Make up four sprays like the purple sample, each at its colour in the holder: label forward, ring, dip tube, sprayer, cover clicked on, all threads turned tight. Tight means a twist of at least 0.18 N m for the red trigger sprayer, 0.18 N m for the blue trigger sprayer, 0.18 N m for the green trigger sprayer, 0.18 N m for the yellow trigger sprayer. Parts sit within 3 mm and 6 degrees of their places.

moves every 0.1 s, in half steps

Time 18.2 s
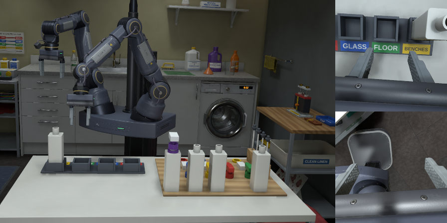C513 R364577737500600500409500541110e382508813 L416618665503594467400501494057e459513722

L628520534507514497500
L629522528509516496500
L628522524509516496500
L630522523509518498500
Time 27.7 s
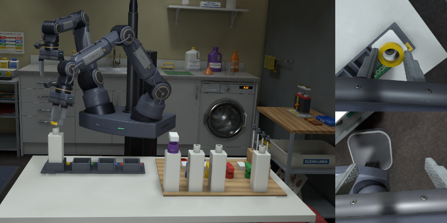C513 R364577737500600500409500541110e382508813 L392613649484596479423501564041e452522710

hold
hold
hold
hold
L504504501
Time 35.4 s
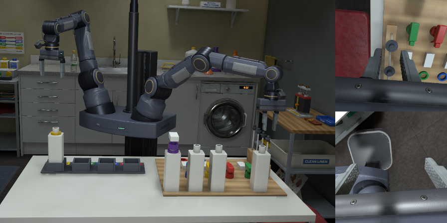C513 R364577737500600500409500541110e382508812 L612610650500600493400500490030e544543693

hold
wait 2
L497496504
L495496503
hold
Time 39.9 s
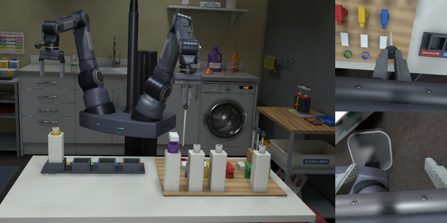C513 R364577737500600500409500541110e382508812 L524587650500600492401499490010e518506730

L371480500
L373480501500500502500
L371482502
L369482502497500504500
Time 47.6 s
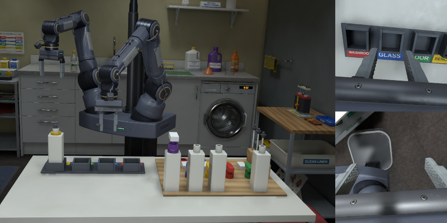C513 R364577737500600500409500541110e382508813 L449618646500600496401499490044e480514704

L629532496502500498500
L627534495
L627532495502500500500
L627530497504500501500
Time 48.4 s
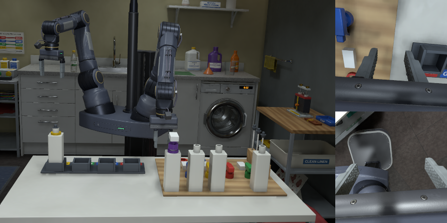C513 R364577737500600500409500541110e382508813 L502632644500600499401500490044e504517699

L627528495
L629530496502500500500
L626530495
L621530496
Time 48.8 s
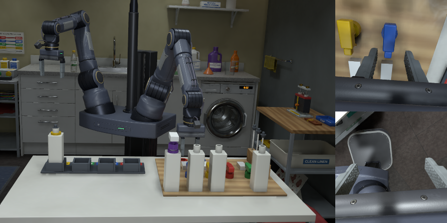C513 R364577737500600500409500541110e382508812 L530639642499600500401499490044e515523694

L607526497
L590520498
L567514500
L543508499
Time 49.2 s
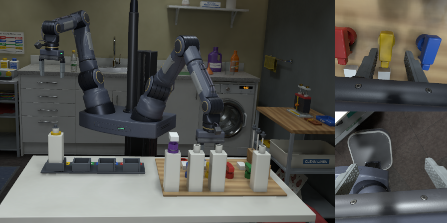C513 R364577737500600500409500541110e382508812 L550644642499600500401499490044e524530691

L520504500
hold
hold
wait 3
L497498504
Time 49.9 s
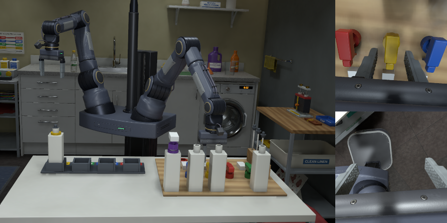C513 R364577737500600500409500541110e382508812 L553645641500600500401500490044e525531690

L495498503
hold
hold
hold
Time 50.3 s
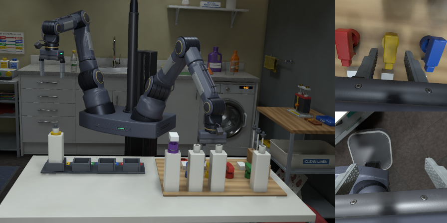C513 R364577737500600500409500541110e382508812 L552645642500600500401500490044e525531690

L502518502
L502538500500500498500
L502544500
L502536502498500500460
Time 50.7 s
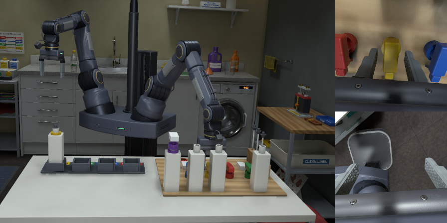C513 R364577737500600500409500541110e382508812 L552652641500600501401500490044e525535687

L499524504498500500460
L499514504500500500460
hold
hold
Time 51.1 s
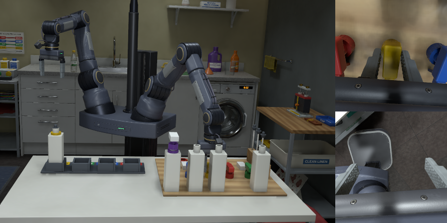C513 R364577737500600500409500541110e382508812 L553655642500600500401500490033e526537685

L500498502498500500467
hold
L500498502500500500500
hold
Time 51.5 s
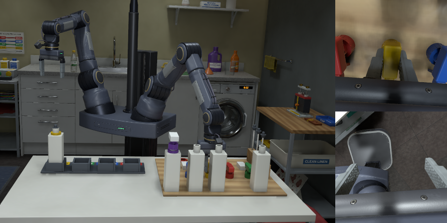C513 R364577737500600500409500541110e382508812 L553655641500600500401500490023e526537685

hold
hold
L500476502
L495452503
L481440504
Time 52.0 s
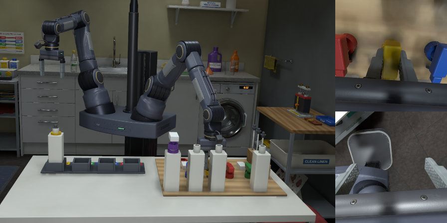C513 R364577737500600500409500541110e382508812 L552651641500600500401500490023e525534688

L462438505
L431438506
L405440507
L388444508
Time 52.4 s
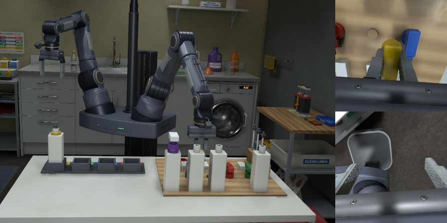C513 R364577737500600500409500541110e382508812 L541639642501600500401501490023e518524694

L380448508500498500500
L376454509
L376460509502498500500
L376464507502496502500
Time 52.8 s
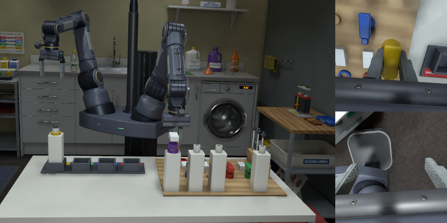C513 R364577737500600500409500541110e382508812 L511628643501600500401501489023e508516701

L376466507500496502500
L376468507
L372470508500496500500
L374474507
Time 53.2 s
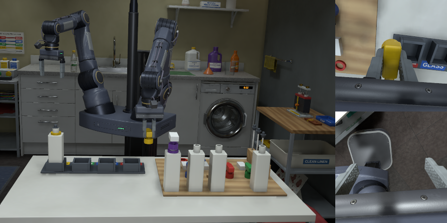C513 R364577737500600500409500541110e382508812 L484621645501600500401501486023e499513704

L370474506500496502500
L374474507
L374472509500498500500
L374472507500496500500
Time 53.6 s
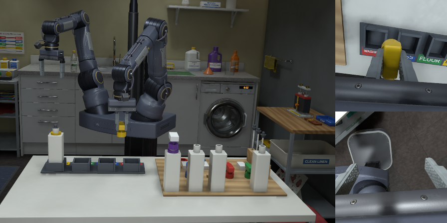C513 R364577737500600500409500541110e382508813 L456615646501600500401501483023e487514704

L372472506
L376470507500498502500
L378470508
L374468507
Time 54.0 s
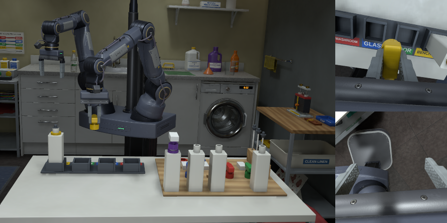C513 R364577737500600500409500541110e382508813 L428609647501600500402501481023e472517702

L378470506500498500500
L384474507
L394482507
L413494505
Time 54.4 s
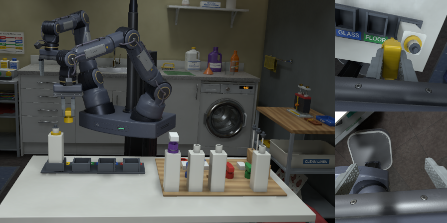C513 R364577737500600500409500541110e382508813 L405604648501600500402501480023e456526701

L438504502
L461510500
L480512500
L492506500
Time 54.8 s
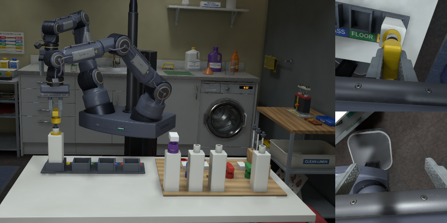C513 R364577737500600500409500541110e382508813 L391606648501600500402501481023e448532700

hold
hold
hold
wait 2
L506500499
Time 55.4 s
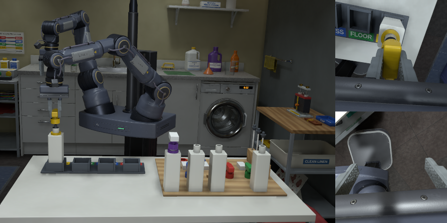C513 R364577737500600500409500541110e382508813 L391606648501600500402501481023e448533700

hold
L506498501
hold
hold
hold
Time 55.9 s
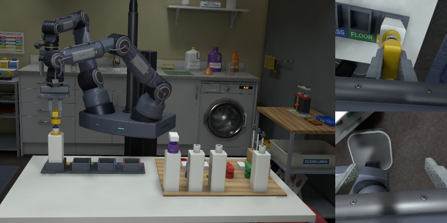C513 R364577737500600500409500541110e382508813 L392606648501600500402501481023e449532700

L502502500
L502508498
L502510498
L504510501
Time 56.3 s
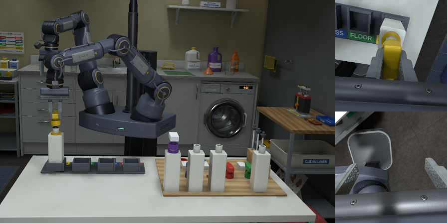C513 R364577737500600500409500541110e382508813 L392608648501600500402501481023e448533699

L504510503
L502510500
L502510500
L502510500
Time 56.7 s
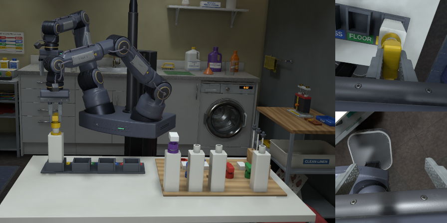C513 R364577737500600500409500541110e382508813 L392610648501600500402501481023e448533699

L502510502
L502510502
L504508503
L504506501
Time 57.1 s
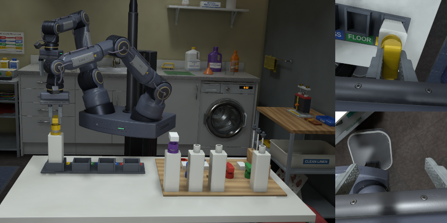C513 R364577737500600500409500541110e382508813 L392613648501600500402501481023e448534699

hold
hold
hold
hold
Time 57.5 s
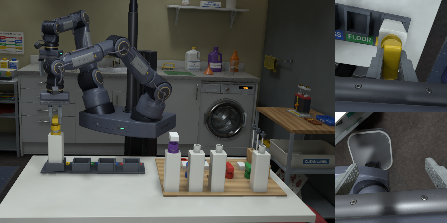C513 R364577737500600500409500541110e382508813 L392613648501600500402501481023e448534698

hold
L502500500500500500517
hold
hold
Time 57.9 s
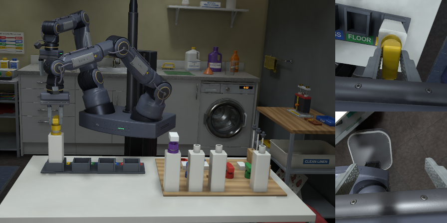C513 R364577737500600500409500541110e382508813 L392613648501600501402501481030e448534698

hold
L502498502500498502540
L500496520500472502540
L497496546498430500532
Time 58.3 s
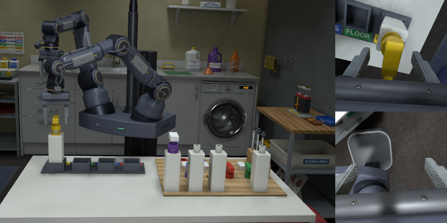C513 R364577737500600500409500541110e382508813 L391613650500600501406500465076e448533700

L495496562498404500500
L496496569500392500500
L505498566500390500500e485472564
L516498560500394500500e493470566
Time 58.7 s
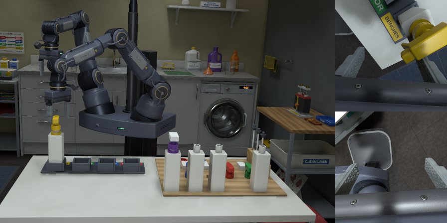C513 R364577737500600500409500541110e382508813 L391613663501600500451500413086e445526713

L525498540500398502500
L525500509500402500500
L526498481500428500500
L530498461500466500500
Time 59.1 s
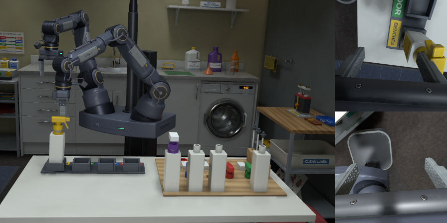C513 R363577737500600500409500541110e382508813 L396613665500600500519500402086e444523720

L525498450
L509498445
L488498447
L468498455
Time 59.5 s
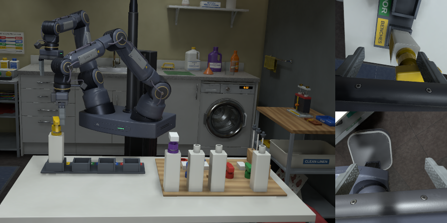C513 R364577737500600500409500541110e382508813 L397613655500600500520500402086e443528713

L457498469
L450500486
L447498508
L450498526
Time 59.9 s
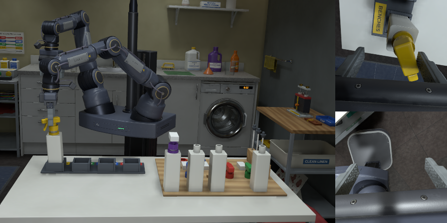C513 R364577737500600500409500541110e382508813 L386613651500600500520500402086e437536708

L461498541
L480498549
L499498557
L517498557
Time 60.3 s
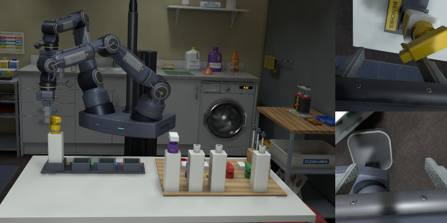C513 R363577737500600500409500541110e382508813 L381613662500600500519500402086e435534714

L535498546
L548498534
L556498514
L558498496
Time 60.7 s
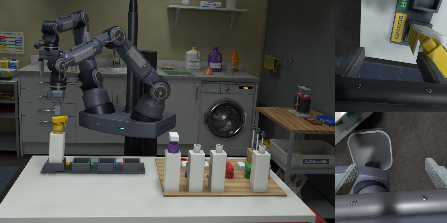C513 R364577737500600500409500541110e382508813 L391613668500600500519500402086e441526721

L554498476
L543498462
L524498452
L507498446
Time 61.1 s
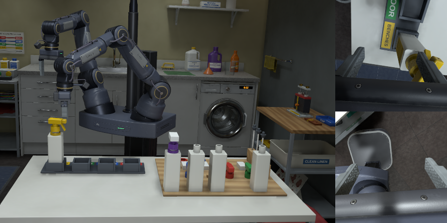C513 R364577737500600500409500541110e382508813 L398613659500600500520500402086e445524717

L487498446
L471498453
L457498471
L449498488
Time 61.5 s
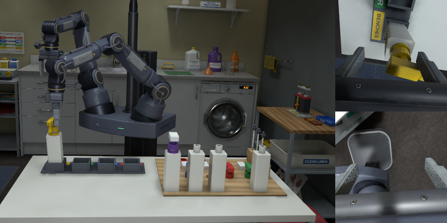C513 R364577737500600500409500541110e382508813 L392613651500600500520500402086e441532709

L445498507
L452498525500500500474
L480498518
L525498489500500502460
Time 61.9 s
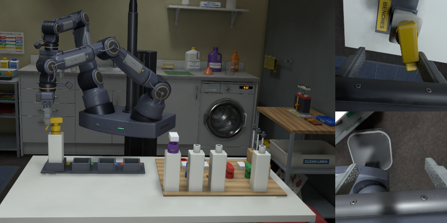C513 R363577737500600500409500541110e382508813 L383613653501600500519500402076e436538709

L549498469
L549498471
L532500482
L514498493
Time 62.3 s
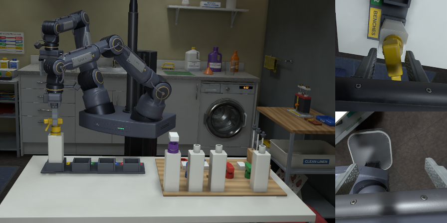C513 R364577737500600500409500541110e382508813 L391613648500600500520500402046e440535707

hold
hold
L504500503500500500460
L504500503500500500460
L502498500500500500460
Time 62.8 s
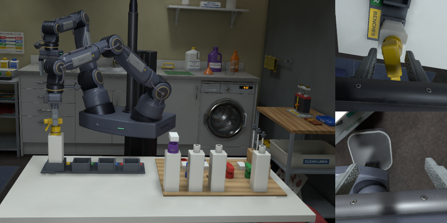C513 R364577737500600500409500541110e382508813 L392613648500600500520500402046e440535707

L502498500500500500460
L502498500500500500472
hold
hold
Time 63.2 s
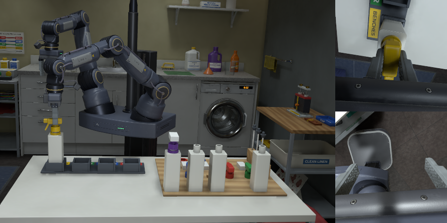C513 R364577737500600500409500541110e382508813 L391613648500600500520500402023e440535706

L504500503500528500500
L504500503500570500500
L504498501500594500500
L504498501500600500500
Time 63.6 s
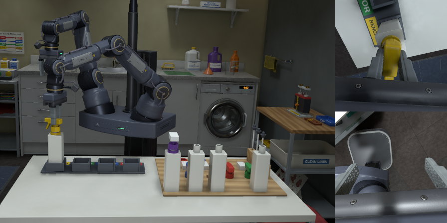C513 R364577737500600500409500541110e382508813 L392613648500600500468500405023e442534705

L502498500500602500500
L502498500500604500500
L502498500500604500500
L502498500500600500500
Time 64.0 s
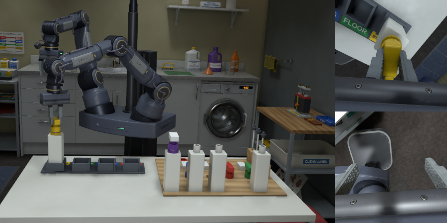C513 R364577737500600500409500541110e382508813 L391613648501600500411501455023e446534701

L502498500500584502500
L504498501500552502500
L502498502500530502500
L502498502500518500500
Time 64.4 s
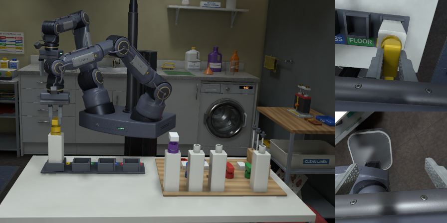C513 R364577737500600500409500541110e382508813 L392613648500600500400500490023e448534699

L502498502500510500500
hold
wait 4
L501498504
hold
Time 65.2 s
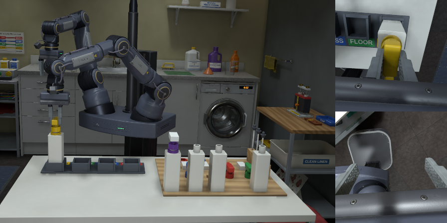C513 R364577737500600500409500541110e382508813 L392613648500600500400500492023e448534699

hold
hold
L502498502500502500519
hold
hold
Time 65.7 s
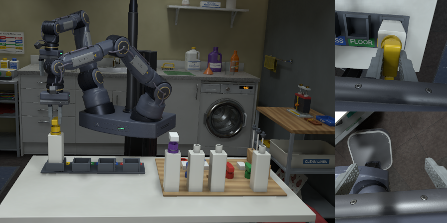C513 R364577737500600500409500541110e382508813 L391613648501600500400501492023e448534699

hold
hold
hold
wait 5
L502498498
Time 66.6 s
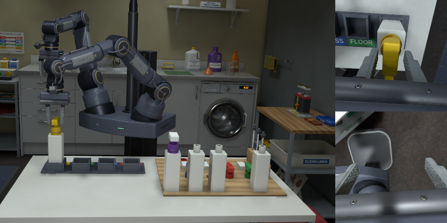C513 R364577737500600500409500541110e382508813 L391613648500600500400500493042e448534699

hold
hold
L504496503
L504476503
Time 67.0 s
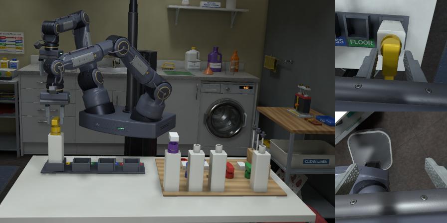C513 R364577737500600500409500541110e382508813 L391613648500600500400500493042e448534699

L504456503500500500506
L510454502
L522460502
L547476508
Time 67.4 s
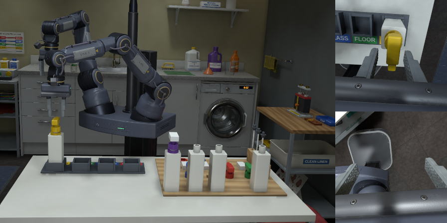C513 R364577737500600500409500541110e382508813 L393605648500600500400500493042e450530700

L573488511
L599498514
L617506516
L623516519
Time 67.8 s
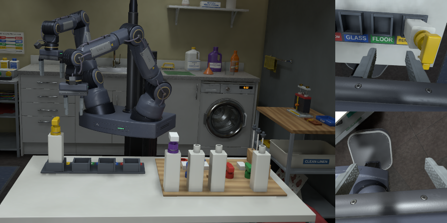C513 R364577737500600500409500541110e382508813 L413603651500600500400500493048e465519704

L623526519
L623536517
L621542517500498500500
L617546518
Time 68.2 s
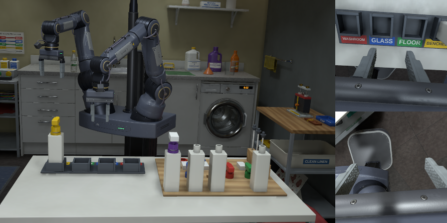C513 R364577737500600500409500541110e382508813 L439611654500600500400500493048e481512708

L617552518
L617554518
L613552517500498500500
L617552518
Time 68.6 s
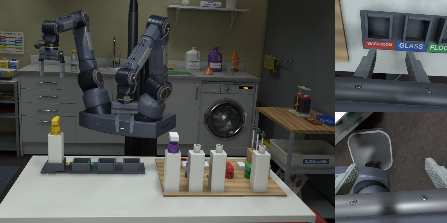C513 R364577737500600500409500541110e382508812 L464623658500600500400500492048e493511708

L617548518
L615546517500498498500
L613546515
L615546515
